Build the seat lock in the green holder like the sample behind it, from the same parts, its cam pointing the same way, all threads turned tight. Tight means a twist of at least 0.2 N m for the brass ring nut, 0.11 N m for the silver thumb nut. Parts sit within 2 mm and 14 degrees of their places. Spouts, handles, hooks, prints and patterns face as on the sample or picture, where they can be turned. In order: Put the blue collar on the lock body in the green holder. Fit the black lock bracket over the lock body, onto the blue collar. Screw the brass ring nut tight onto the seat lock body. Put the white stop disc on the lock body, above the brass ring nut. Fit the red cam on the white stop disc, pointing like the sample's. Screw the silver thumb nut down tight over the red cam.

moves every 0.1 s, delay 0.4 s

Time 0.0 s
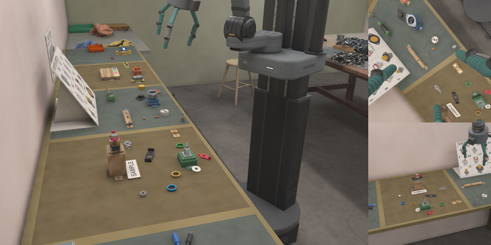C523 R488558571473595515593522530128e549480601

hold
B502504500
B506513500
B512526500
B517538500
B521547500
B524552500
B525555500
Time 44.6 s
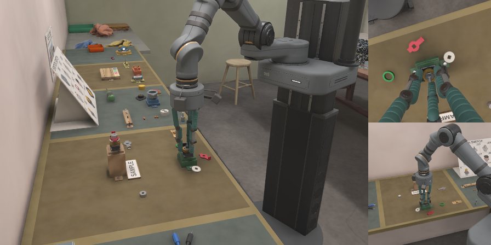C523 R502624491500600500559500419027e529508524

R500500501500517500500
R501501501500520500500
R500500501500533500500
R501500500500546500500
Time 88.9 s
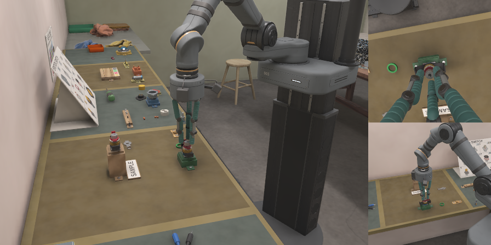C523 R502616491500600500575501434023e531503524

R499500500500445499500
R500500500500445499500
R500501500500445500500
R500503500500445500500
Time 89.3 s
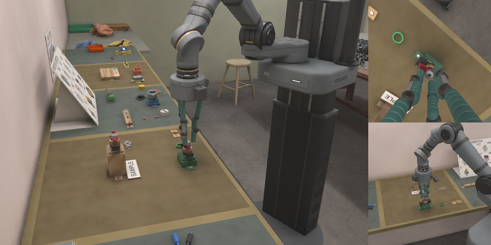C523 R502616491500600500598500522023e531504525

R500505500500448500489
R500504500500468499500
R500501500500489500500
R500500500
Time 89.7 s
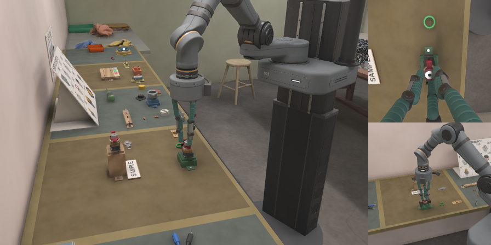C523 R502617491500600500558500581023e530505527

R500500500500500500500
hold
hold
hold
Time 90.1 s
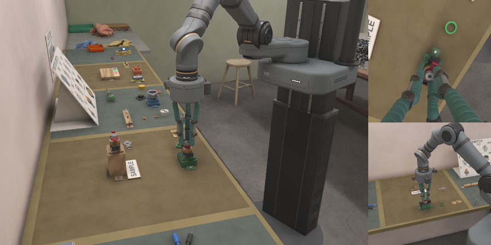C523 R502618491500600500512500599023e530506527

hold
hold
R500500500500500500490
hold
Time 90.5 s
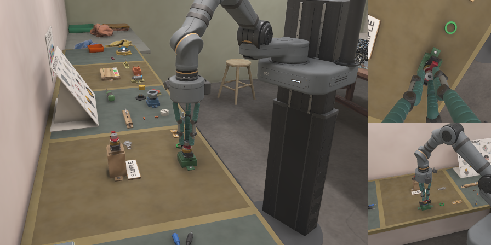C523 R502618491500600500512500599019e530506527

hold
hold
hold
R500500500500523500500
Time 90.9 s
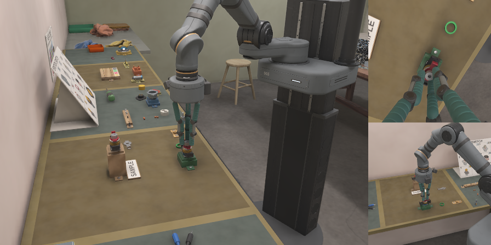C523 R502618491500600500512500599018e530506527

R500500500500547500500
R500500500500555500500
R500500500500555500500
R500500500500555501500
R500500500500552501500
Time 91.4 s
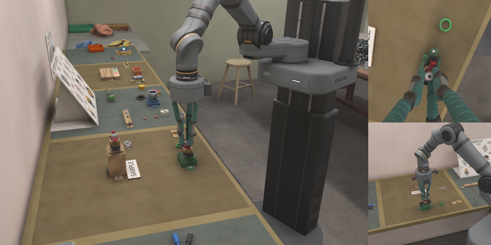C523 R502618491500600500535500594018e530506527

R500500500500539500500
R500500500500526500500
R500500500500520500500
R500500500500518500500
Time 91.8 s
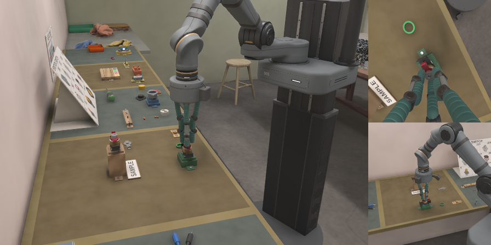C523 R502618491500600500593500537018e530505526

R500500500500518500500
R500500500500521500500
R500500500500533500500
R500500500501547500500
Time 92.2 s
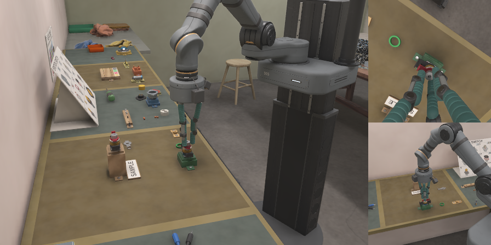C523 R502618491500600500600500497018e530505525

R500500500501554500500
R500500500500555501500
R501500500500555501500
R500500500500555500500
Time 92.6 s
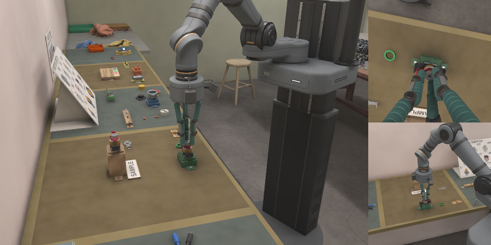C523 R502618491500600500589500455018e530504524

R500500500500555500500
R500500500500555500500
R501500500501555500500
R501500500501555500500
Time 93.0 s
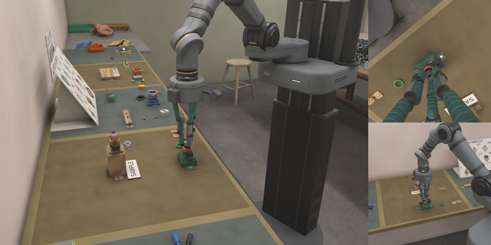C523 R502618491500600500527500404018e531504523

R501500500500555500500
R501500500500555500500
R500500500500556500500
R500500500501556500500
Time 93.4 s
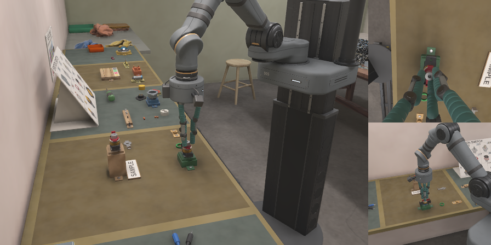C523 R502618491500600500456500410018e532503521

R501500499501555500500
R501500499500555500500
R501500500500555500500
R500500500500551500500
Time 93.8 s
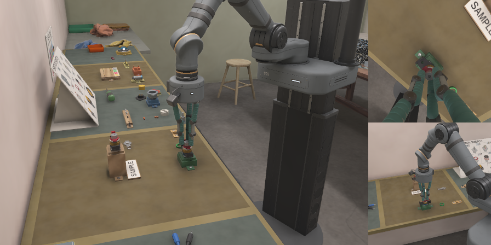C523 R502618491500600500401500483018e533503520

R500500499500532500500
hold
hold
R500500500500500500500
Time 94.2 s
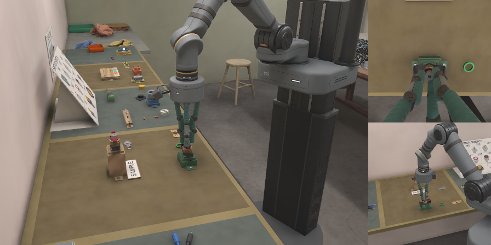C523 R502618491500600500421500561018e535503519

hold
hold
R500500500500500499510
R500500500500500499504
hold
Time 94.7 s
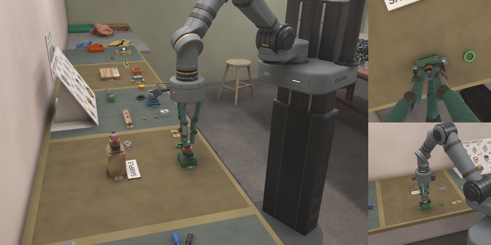C523 R502618491500600500434500575018e536504518

hold
R500500500500496500500
R500498500500477500500e497497504
R500495500500456500500
R500496501500446500500
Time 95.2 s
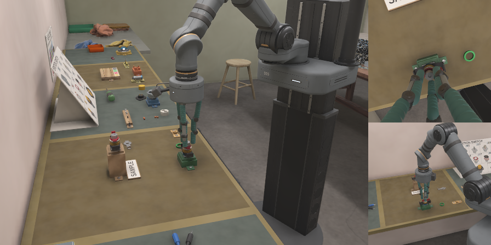C523 R502618491500600500434500575022e535504518

R501498500500445500500
R500500499500445499500
R500500500500445499500
R500501501499445499500
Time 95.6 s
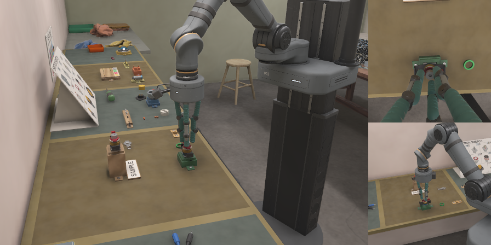C523 R502617491500600500412500548022e535503519

R500500500499445499500
R500500500500445500500
R500500500500444500500
R500500500500445499500
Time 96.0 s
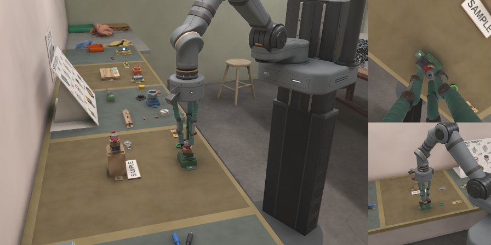C523 R502617491500600501403500477022e534503520

R500500500500445499500
R499500500499445499500
R499500500499445499500
R500500500500445500500
